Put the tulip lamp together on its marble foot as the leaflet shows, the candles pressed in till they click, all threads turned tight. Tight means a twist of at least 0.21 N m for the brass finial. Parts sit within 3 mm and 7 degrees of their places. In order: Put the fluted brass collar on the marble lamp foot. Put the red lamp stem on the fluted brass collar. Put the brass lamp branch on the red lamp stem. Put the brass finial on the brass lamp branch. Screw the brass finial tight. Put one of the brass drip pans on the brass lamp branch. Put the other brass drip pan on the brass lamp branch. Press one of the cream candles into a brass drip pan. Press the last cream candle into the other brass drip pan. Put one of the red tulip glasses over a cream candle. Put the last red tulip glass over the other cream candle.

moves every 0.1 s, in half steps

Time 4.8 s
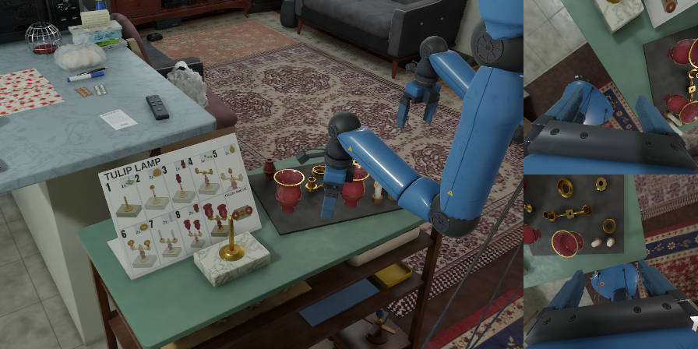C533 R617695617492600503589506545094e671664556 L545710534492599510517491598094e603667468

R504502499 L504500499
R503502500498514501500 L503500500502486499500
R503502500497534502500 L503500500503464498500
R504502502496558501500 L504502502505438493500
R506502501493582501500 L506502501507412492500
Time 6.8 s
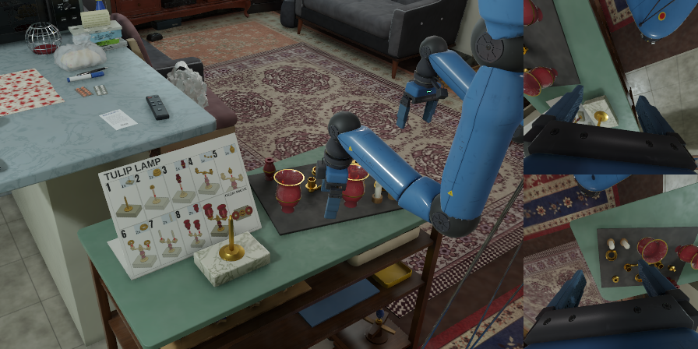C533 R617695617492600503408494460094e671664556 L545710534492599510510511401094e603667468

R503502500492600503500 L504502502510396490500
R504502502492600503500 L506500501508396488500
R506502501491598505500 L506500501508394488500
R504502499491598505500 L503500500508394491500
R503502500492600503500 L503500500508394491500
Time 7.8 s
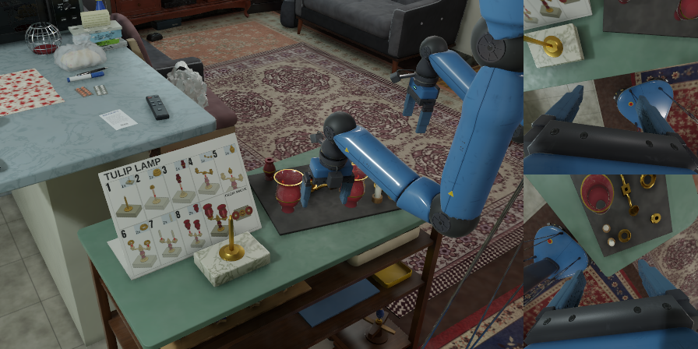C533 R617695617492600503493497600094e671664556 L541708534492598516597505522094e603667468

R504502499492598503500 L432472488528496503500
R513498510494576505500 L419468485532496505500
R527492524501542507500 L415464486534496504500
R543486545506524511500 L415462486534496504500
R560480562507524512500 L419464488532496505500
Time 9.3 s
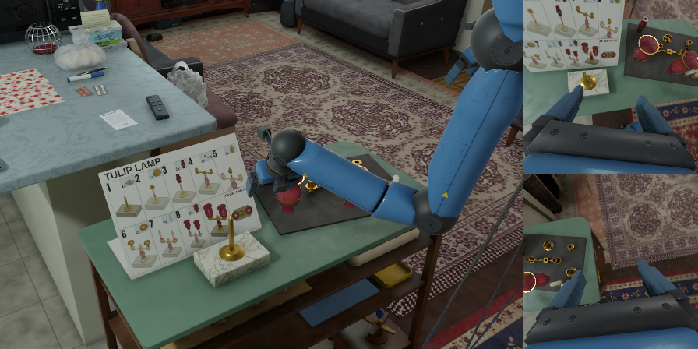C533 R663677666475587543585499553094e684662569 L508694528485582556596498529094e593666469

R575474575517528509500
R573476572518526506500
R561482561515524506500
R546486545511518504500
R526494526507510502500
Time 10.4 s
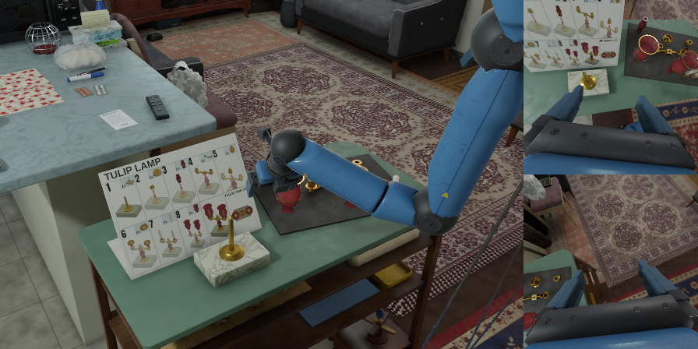C533 R680671682481579559594498533094e689659576 L508694528485582556596498529094e593666469

R507506502 L507500502
L508500501
hold
R503504500
hold
hold
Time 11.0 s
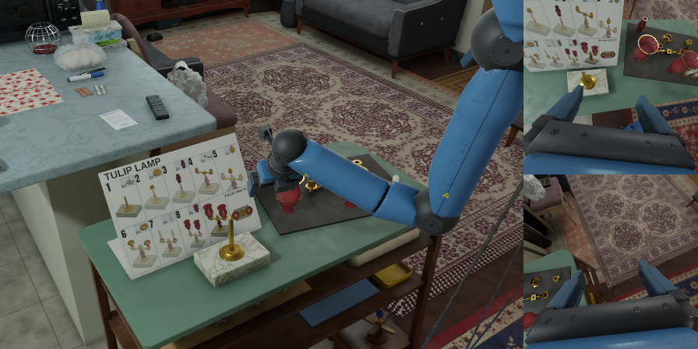C533 R680671682481579559594498533094e689659576 L508694529485582556596498529094e593666469

B503504503
B508514511
B515526520
B521537528
B526545535
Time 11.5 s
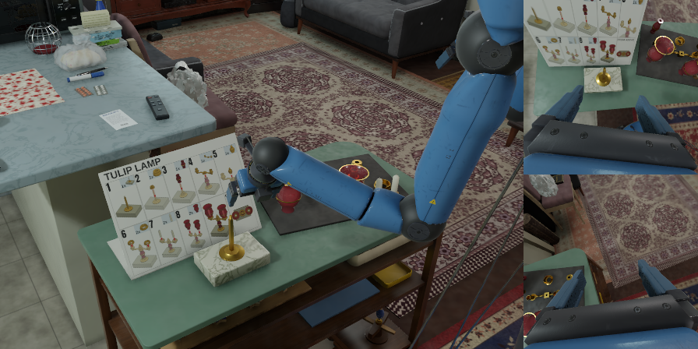C533 R653672680476579557592499540094e672659574 L492694515481582554594499535094e583666462

B528550539
B529552540
B528549538
B525543534
B520535528
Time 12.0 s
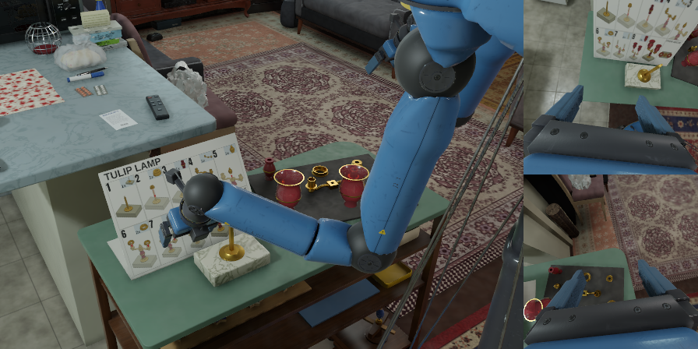C533 R594671668469579554585498552094e630659567 L459695482474582551588498548094e557666443

B514525519
B507512511
hold
hold
hold
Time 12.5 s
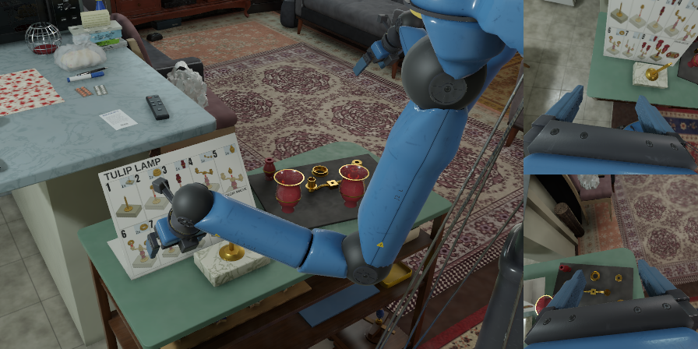C533 R587670663467578553584499554094e618658564 L456693474472581551587498550094e548666437

hold
hold
hold
hold
R512498497
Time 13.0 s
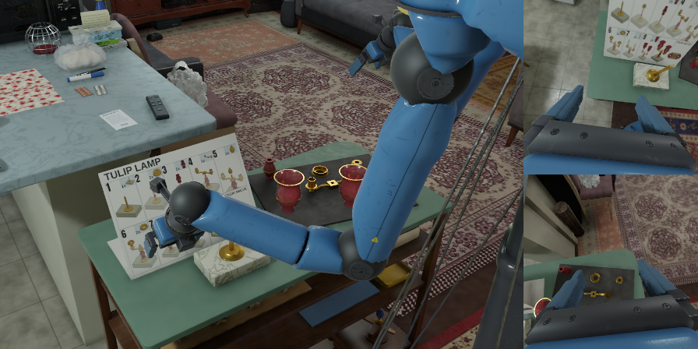C533 R585671665468579553584498554094e618658565 L455694475472582550586498550094e550666438

hold
R498506505
R493512508 L494510507
R493520508e496518486 L494516507e492510497
R496528506e496530486 L498526505e491522495
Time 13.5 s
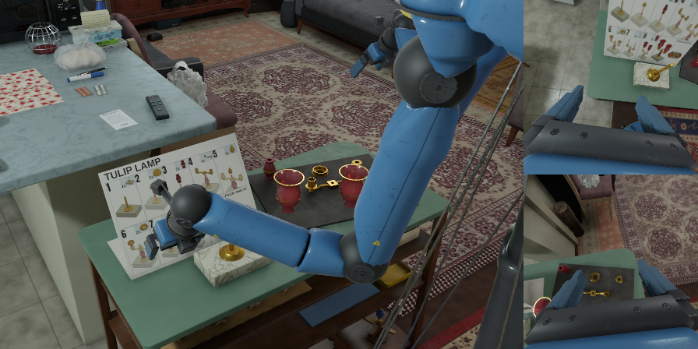C533 R585673665468579553584498554094e618659565 L455696475472582550586498550094e550666438

R500536504e496540486 L502534504e491534495
R503544505e497546484 L503540503e492538497
R502554504e496550482 L501550502e494540496
R499556503e498550481 L499554503e494540496
R497550503e497548484 L497548503e494540496
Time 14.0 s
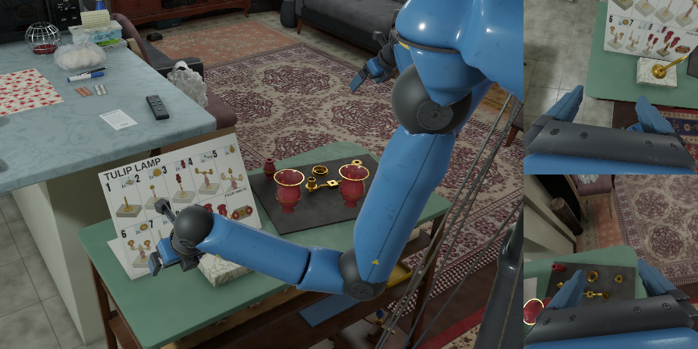C533 R586685665467579553584498554094e618670564 L455708475472582551586498550094e550677438

R498546505e496546486 L497544503e492540497
R498546505e496546486 L500542504e492540497
R500546504e496546486 L502544504e494540496
R500544504e496546486 L502540504e492540497
R500544504e496546486 L499542503e492540497
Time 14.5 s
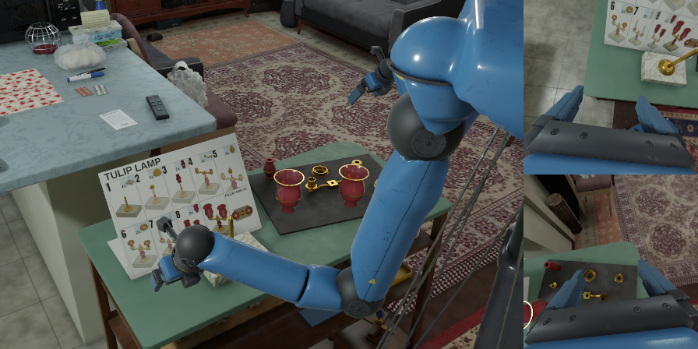C533 R586697665467579553584498554094e618681564 L455719475472582551586498550094e550688438

R500546504e496546486 L499544503e492540497
R498546505e496546486 L499544503e494540496
R498546505e496546486 L500544504e494540496
R499544503e496546486 L500542504e492540497
R499546503e498548486 L500544504e492540497
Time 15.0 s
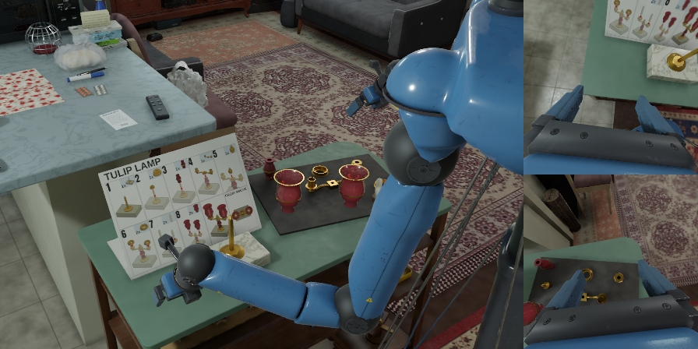C533 R586708665467579553584498554094e618693564 L455731475472582550586498550094e550700438

R500546504e496546486 L499542503e492540497
R500544504e497546488 L499542503e492540497
R500544504e497546488 L499540503e494540496
R498542505e497546488 L501540502e494540496
R498538505e496544491 L501536502e492540497
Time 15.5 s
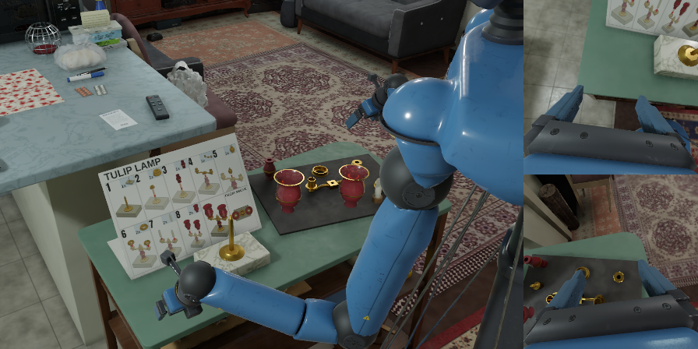C533 R586719665467579553584498554094e618704564 L455742475472582550586498550094e550711438

R499528503e496538491 L500526504e490532498
R499516503e497522488 L500514504e492516497
L499504503
hold
hold
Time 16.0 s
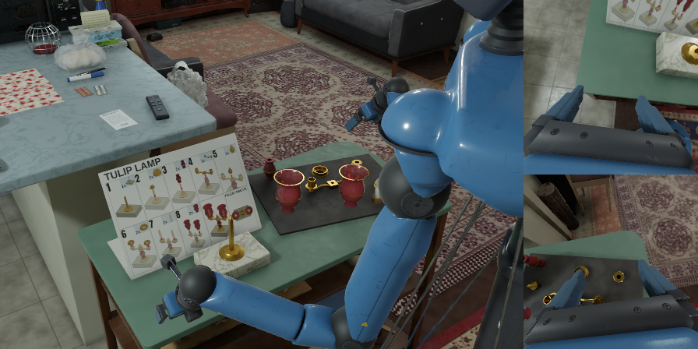C533 R586721665467579553584498554094e618708565 L455744475472582551586498550094e549716438

hold
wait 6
R496506506
hold
R496506506
R498506505
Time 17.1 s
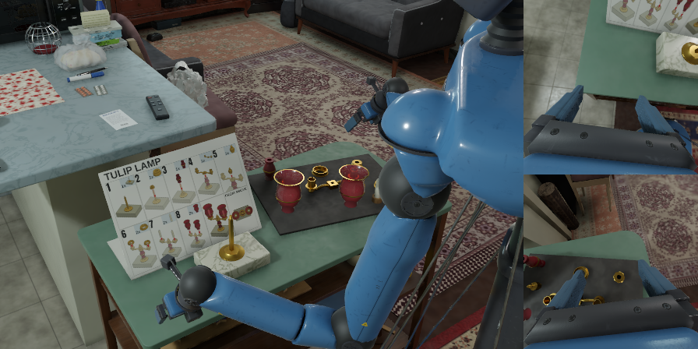C533 R585721665467579553584498554094e618708565 L455744475472582550586498550094e549716438

hold
R500506504500500500464
R500516504
R501534506
R502558510
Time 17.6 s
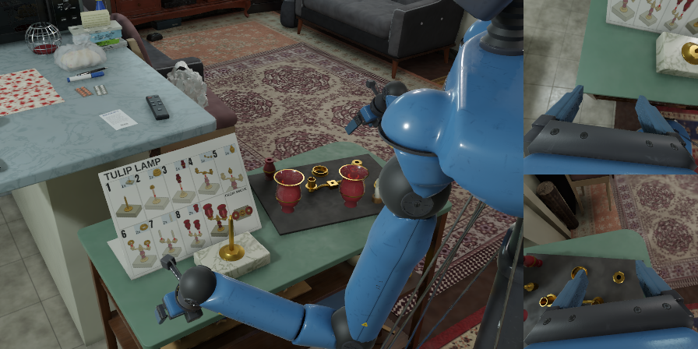C533 R585726666467579553584498554078e618708564 L455744475472582551586498550094e549716438

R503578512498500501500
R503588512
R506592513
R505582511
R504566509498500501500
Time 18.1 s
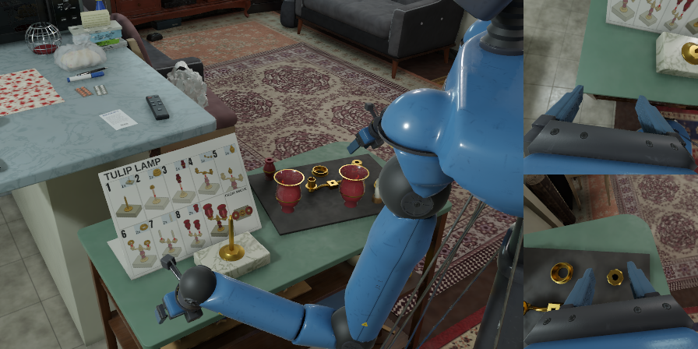C533 R587747668467579552584499554058e619709562 L455744475472582550586498550094e549716438

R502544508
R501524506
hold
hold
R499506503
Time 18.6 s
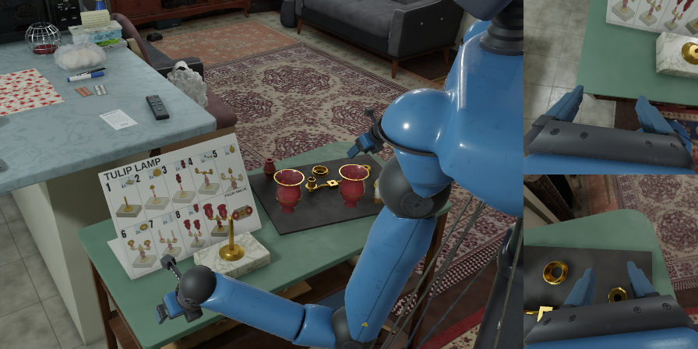C533 R587751669467579551584500554058e619709562 L455744475472582551586498550094e549716438

hold
hold
hold
R510506489
R521506475
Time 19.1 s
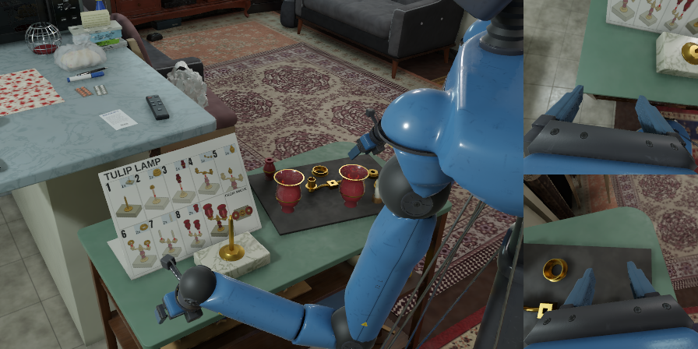C533 R589751666467579551584500554058e620710561 L455744475472582550586498550094e549716438

R527506468
R527504468
R518506481
R506506495
hold
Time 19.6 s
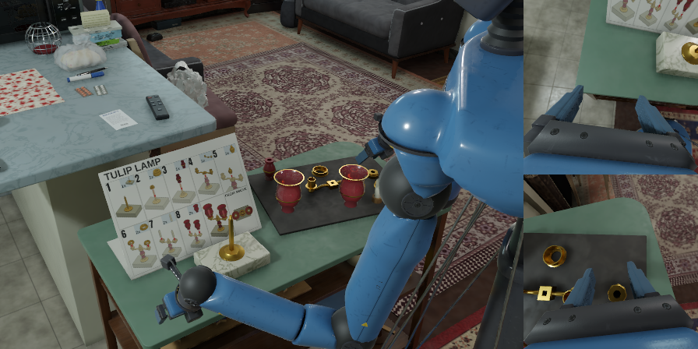C533 R593751660467579552584500554058e622713553 L455744475472582551586498550094e549716438

R500506504
hold
hold
hold
R507506492
R518506481
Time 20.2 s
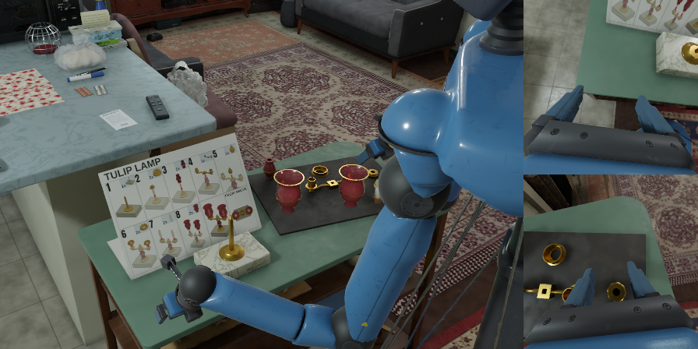C533 R595751658467579551584500554058e622713552 L455744475472582550586498550094e549716438

R521506475
R520504476
R513504485
R507506497500500500500
hold
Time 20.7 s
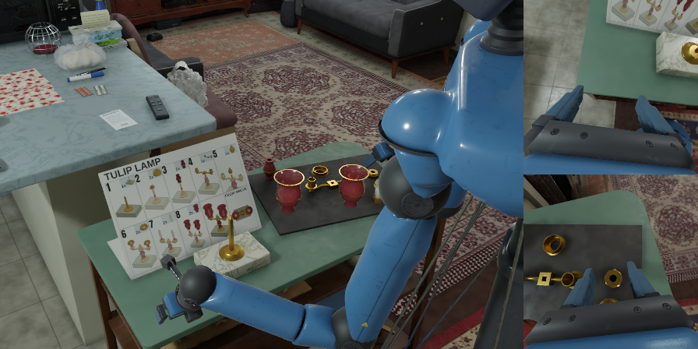C533 R598751653467579552584500554058e624715547 L455744475472582551586498550094e549716438

R501508502
hold
hold
hold
R501524502
R500544500
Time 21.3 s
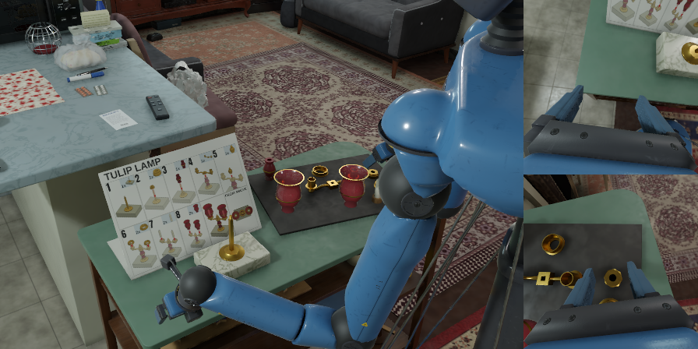C533 R599753653467579552584500554058e624715546 L455744475472582551586498550094e549716438

R500550500
R499544503
R499530503
R499516503
hold
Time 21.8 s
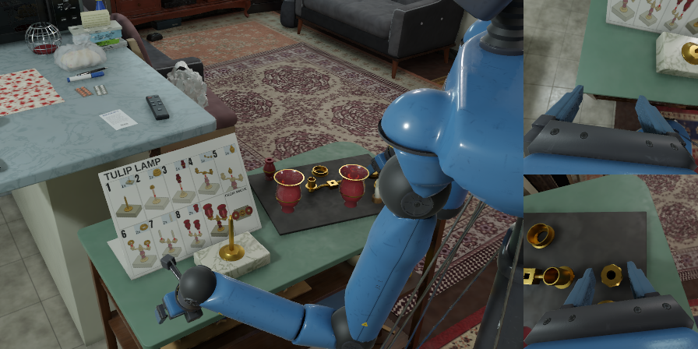C533 R599761653467579552584500554058e624715545 L455744475472582550586498550094e549716438

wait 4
R500506504500500500460
R500506504500500500460
R502506504500500500460
hold
R499506503500500500460
R499506503500500500462
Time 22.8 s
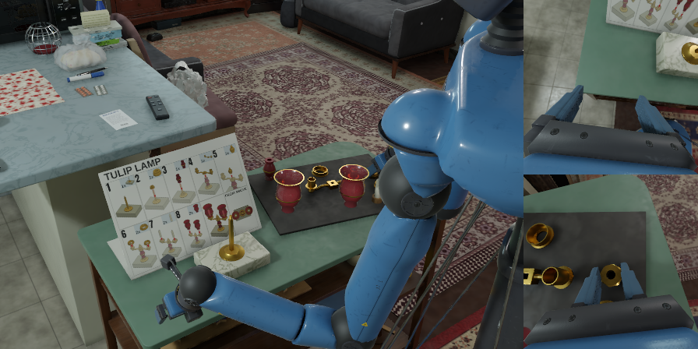C533 R599761653467579552584500554036e624715545 L455744475472582550586498550094e549716438

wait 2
R499496503
R498478501500498500500
R491456495500492500500
R480442485498484501500
R470430472500476500500
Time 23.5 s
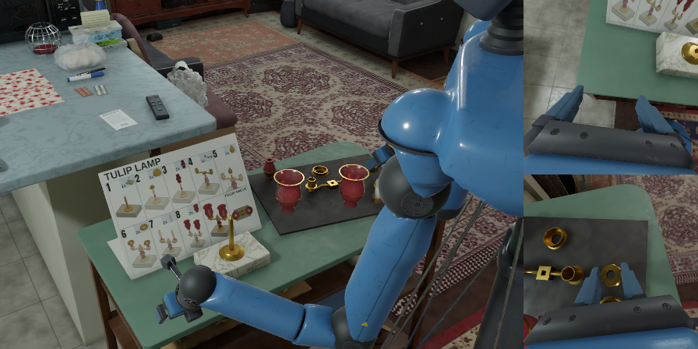C533 R597752651463579550581500559036e624715545 L455744475472582550586498550094e549716438

R461424463500470500500
R453424456498466501500
R447426452498466501500
R442434445500468500500
R439442440500468500500
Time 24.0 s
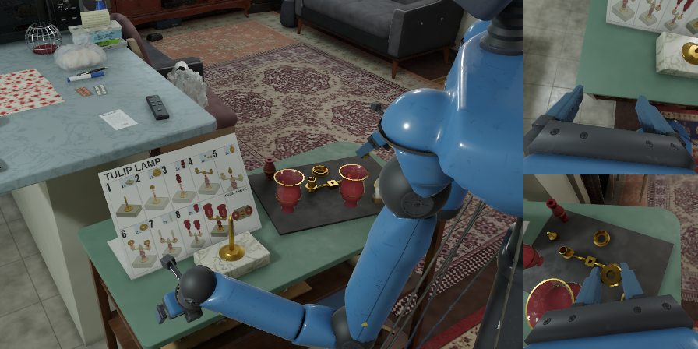C533 R584731637451579537560500580036e623715544 L455744475472582550586498550094e549716438

R435450435498470501500
R430458433498472501500
R428470430498476501500
R427480428499478503500
R424486427499478503500
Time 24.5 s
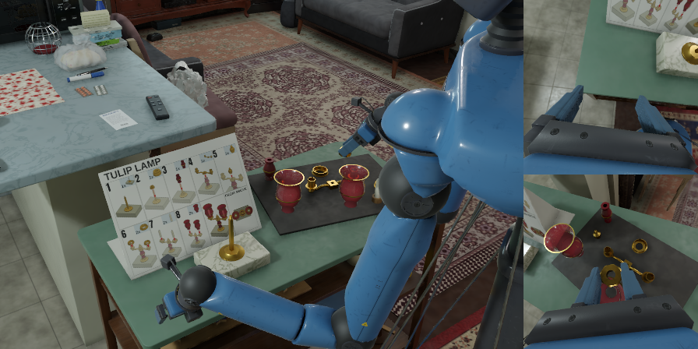C533 R565720618443579524539500592036e620716541 L455744475472582550586498550094e549716438

R424492427498480501500
R424496427500482500500
R424496427501482502500
R424496427499482503500
R424496427498482501500
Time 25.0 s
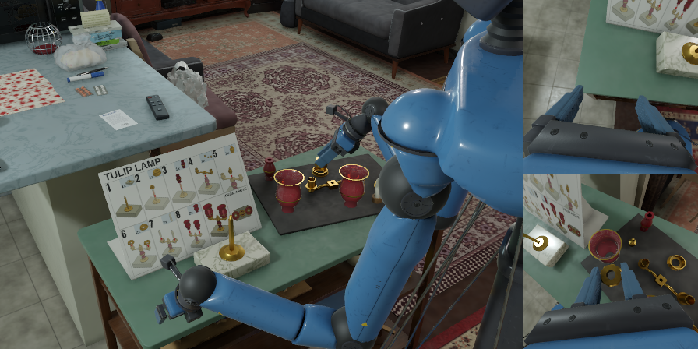C533 R544717597440579514522500597036e618716536 L455744475472582550586498550094e549716438

R425496429498482501500
R425496429499482503500
R425498429501482502500
R423498428500480500500
R421498429498478501500
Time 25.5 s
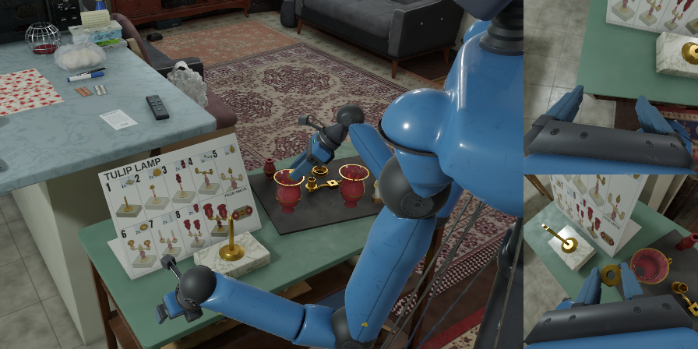C533 R523716577438579504505499600036e612716536 L455744475472582550586498550094e549716438

R422500431498478501500
R422500431500476500500
R420500431500476500500
R420500431498476501500
R421502433498474501500
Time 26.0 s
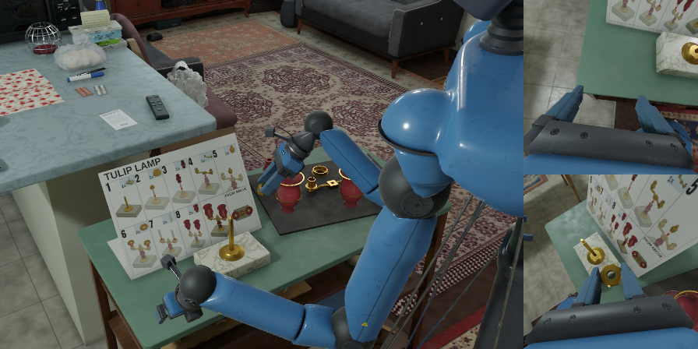C533 R501715557439579490483500599036e600713538 L455744475472582550586498550094e549716438

R421502433498474501500
R421502433500474500500
R430508444500478500500
R449518462498484501500
R471520480498490501500
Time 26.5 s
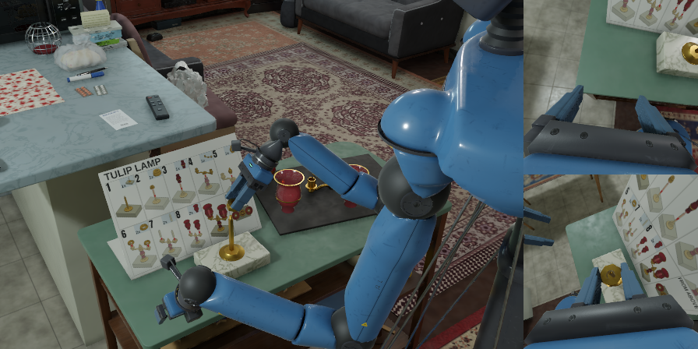C533 R482717541443579477463500593036e586708537 L455744475472582550586498550094e549716438

R489512494
R498506501500498500500
R500506504
hold
L499504503
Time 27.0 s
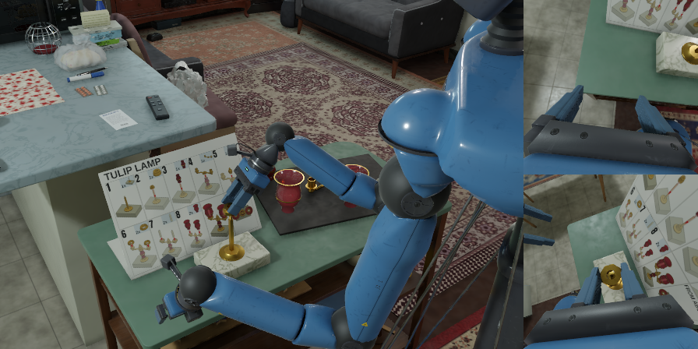C533 R481718540443579476461500592036e585707537 L455744475472582550586498550094e549716438

R499502503
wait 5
R501502502
hold
hold
hold
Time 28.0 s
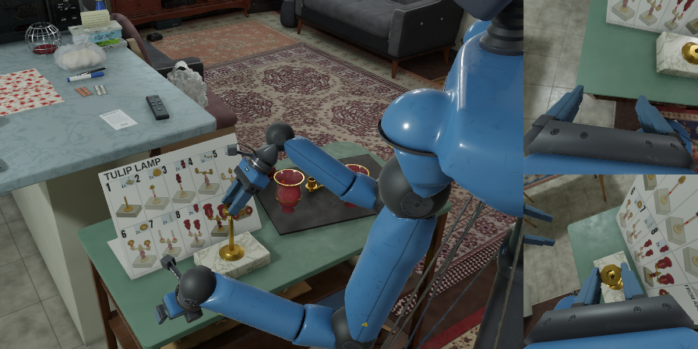C533 R481718540443579476461500592036e585707537 L455744475472582550586498550094e549716438

R500514504
R502528504
R502534504
R499534503
R499536503
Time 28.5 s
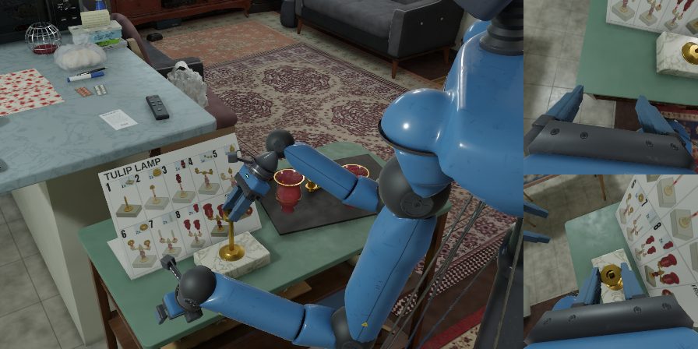C533 R481724540443579476461500592036e587708537 L455744475472582550586498550094e549716438

R501542502
R502552504
R500560504
R500564504
R499564503
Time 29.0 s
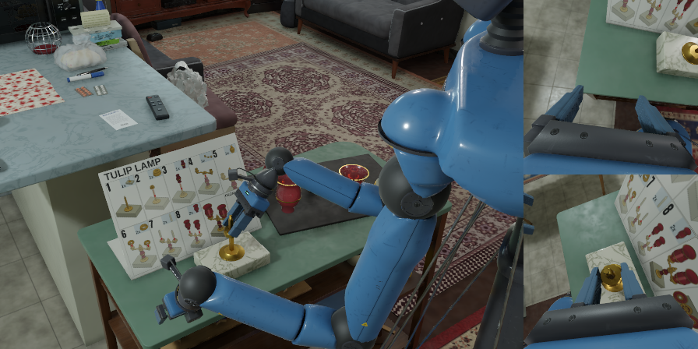C533 R481738540444579476461500592036e591710536 L455744475472582550586498550094e549716438

R501560502
R501554502
R502540504
R502526504
R499514503
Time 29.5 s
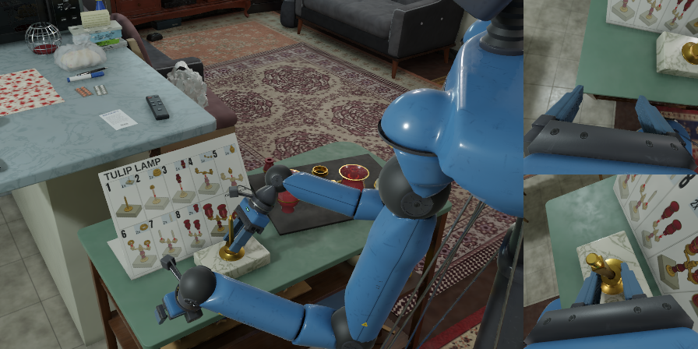C533 R481750540443579476461500592036e592711535 L455744475472582550586498550094e549716438

R499506503
hold
hold
R501504502500500500528
hold
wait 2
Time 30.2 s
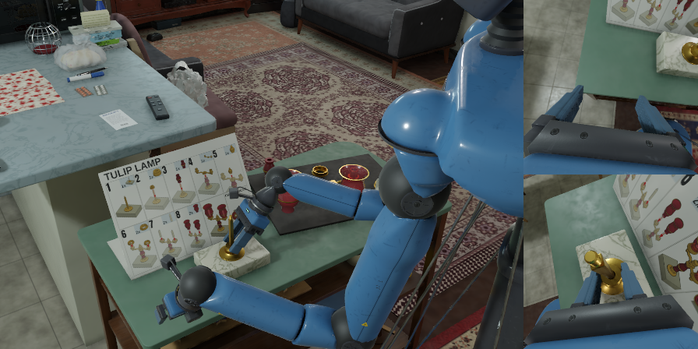C533 R481751540443579476461500592043e592711535 L455744475472582550586498550094e549716438

hold
hold
hold
hold
R505494506
R517478512
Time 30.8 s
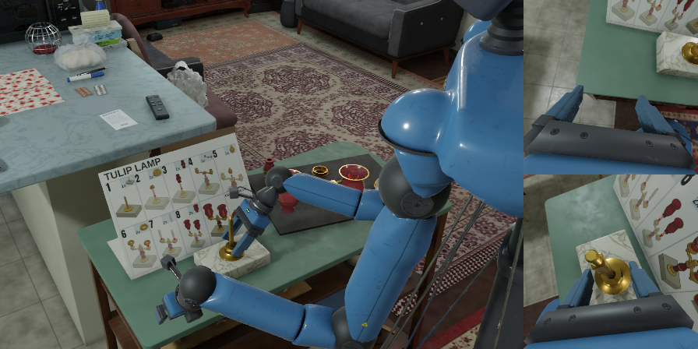C533 R482750540443579476461500592064e593711535 L455744475472582550586498550094e549716438

R528464518
R533458524500502500500
R535462543500506500500
R535472570498512501500
R532482589498516501500
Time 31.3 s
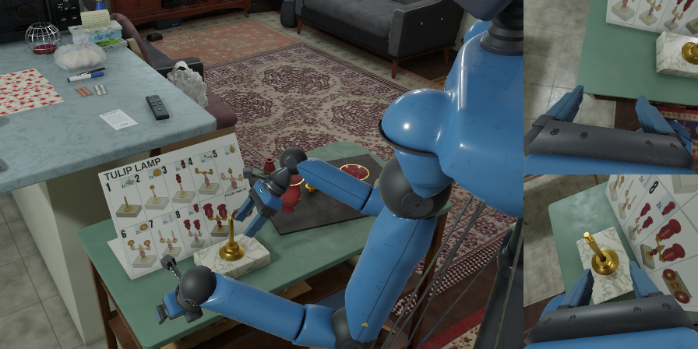C533 R491739550442578479465500594064e599713536 L455744475472582551586498550094e549716438

R532484598500518500500
R531482600500520500500
R527480602500520500500
R526480603500522500500
R525480601501522502500
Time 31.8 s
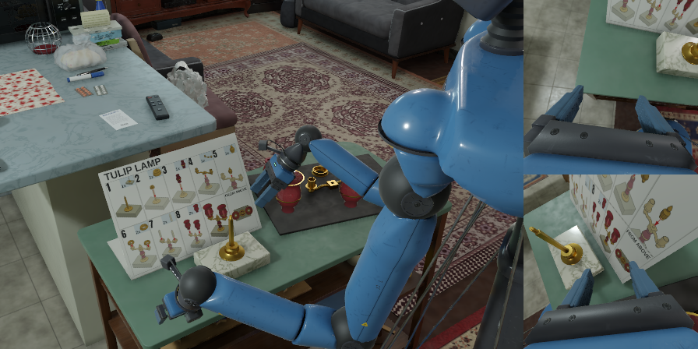C533 R499733577438578490484500599064e600712542 L455744475472582551586498550094e549716438

R523480602501522502500
R519478603501524502500
R517480604501524502500
R518482606502526504500
R520492605501526502500
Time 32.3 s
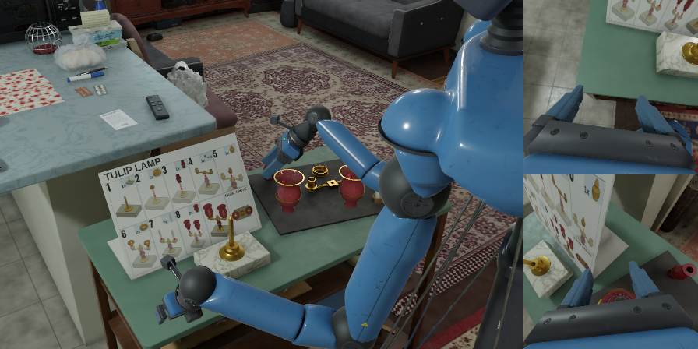C533 R506726605435576505506499600064e599709552 L455744475472582551586498550094e549716438

R520504605501528502500
R522520604501528502500
R524536599500528500500
R523550593499528498500
R522566585499526498500
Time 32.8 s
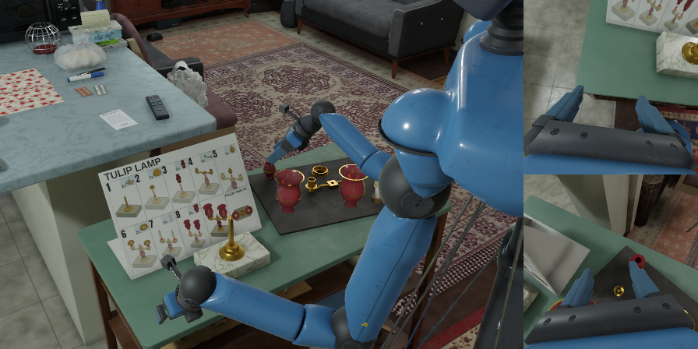C533 R512732632438576521532500595064e598706560 L455744475472582551586498550094e549716438

R519566570499522498500
R515558551499518498500
R511542533500512500500
R505524515500506500500
R501510506
